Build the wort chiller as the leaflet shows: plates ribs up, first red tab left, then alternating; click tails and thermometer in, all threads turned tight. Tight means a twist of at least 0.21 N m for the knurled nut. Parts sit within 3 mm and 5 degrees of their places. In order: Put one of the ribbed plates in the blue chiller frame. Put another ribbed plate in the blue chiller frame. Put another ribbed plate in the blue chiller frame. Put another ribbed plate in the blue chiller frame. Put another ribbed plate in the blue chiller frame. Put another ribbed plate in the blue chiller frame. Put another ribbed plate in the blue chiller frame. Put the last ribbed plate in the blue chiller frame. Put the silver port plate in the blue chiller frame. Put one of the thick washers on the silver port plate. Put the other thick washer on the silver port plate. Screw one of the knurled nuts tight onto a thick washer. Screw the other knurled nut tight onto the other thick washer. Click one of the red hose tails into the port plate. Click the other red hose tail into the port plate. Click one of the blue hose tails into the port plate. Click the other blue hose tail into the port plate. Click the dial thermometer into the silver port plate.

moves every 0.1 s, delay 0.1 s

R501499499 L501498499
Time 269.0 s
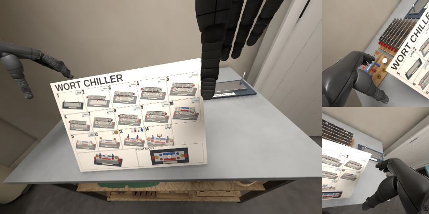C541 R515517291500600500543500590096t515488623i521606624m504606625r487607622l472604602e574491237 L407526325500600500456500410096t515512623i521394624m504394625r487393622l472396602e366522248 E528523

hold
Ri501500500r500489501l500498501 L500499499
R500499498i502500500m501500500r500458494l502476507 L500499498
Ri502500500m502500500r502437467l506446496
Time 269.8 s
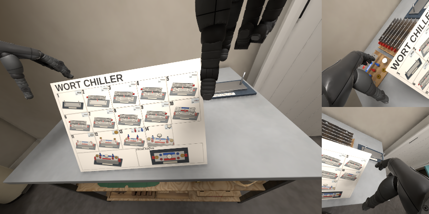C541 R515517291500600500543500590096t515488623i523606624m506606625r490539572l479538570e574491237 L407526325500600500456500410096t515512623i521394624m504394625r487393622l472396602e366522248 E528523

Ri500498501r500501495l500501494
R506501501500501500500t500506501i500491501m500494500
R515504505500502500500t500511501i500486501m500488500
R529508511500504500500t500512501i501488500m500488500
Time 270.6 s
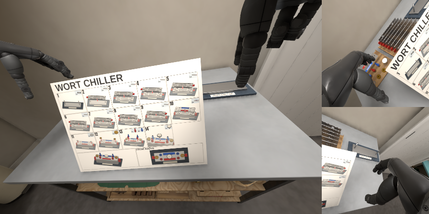C541 R533523299500600499550501586062t515508624i524583626m506586625r490540566l479539560e583497236 L407526325500600500457500410096t515512623i521394624m504394625r487393622l472396602e366522248 E528523

R553517521501508500500t500511500i500488500m500488500
R553516522500507500500t500510500i500487500m500488500
R554516522500507500500t500509500i500487500m500488500
R554516522501507500500t500510500i500494500m500489500
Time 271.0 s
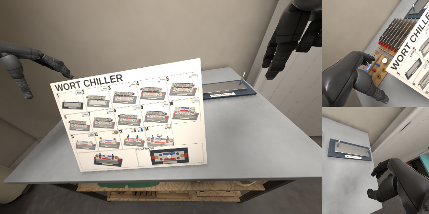C541 R555530308499600499559501581033t515521624i524568626m506571626r490540566l479539560e593505235 L407526325500600500457500410096t515512623i521394624m504394625r487393622l472396602e366522248 E528523

R554517521501507499500t500510500i500495500m500495500
R552516521501507499500t500504500m500496500
R551516521500507499500t500501500m500499500
R544514518500506500500t501507498i499495498m500494498r500500499l500500499
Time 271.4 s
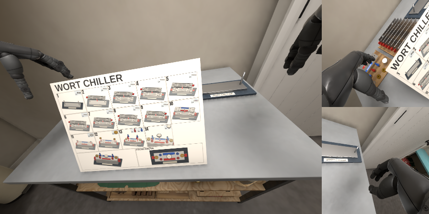C541 R576537318500600500567500574016t515531625i524561626m506563626r490540566l479539560e599511234 L407526325500600500457500410096t515512623i521394624m504394625r487393622l472396602e366522248 E528523

R534510513501505500500t500502500i500500499m500499500r500500499l501500500
R521505507i500501500r499500500
Rr500500501
hold
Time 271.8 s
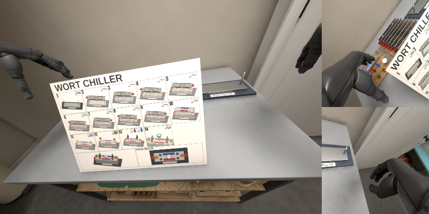C541 R588541323500600500571500571013t515533624i524561625m506561625r490540566l479539560e601515235 L406526325500600500457500410096t515512623i521394624m504394625r487393622l472396602e366522248 E528523

hold
hold
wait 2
R501498498
R501497498
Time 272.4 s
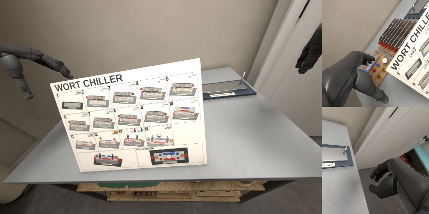C541 R588541323500600500571500571014t515532625i524561625m506561625r490540567l479539560e601516235 L406526325500600500457500410096t515512623i521394624m504394625r487393622l472396602e366522248 E528523

hold
hold
hold
B500500501
B501498507
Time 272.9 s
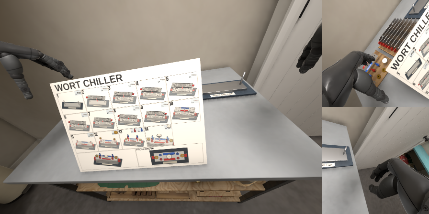C541 R588541323500600500571500571014t515532625i524561625m506561625r490540567l479539560e601515235 L406526325500600500457500410096t515512623i521394624m504394625r487393622l472396602e366522248 E528523

B503495518
B505491532
B507487544
B508484554
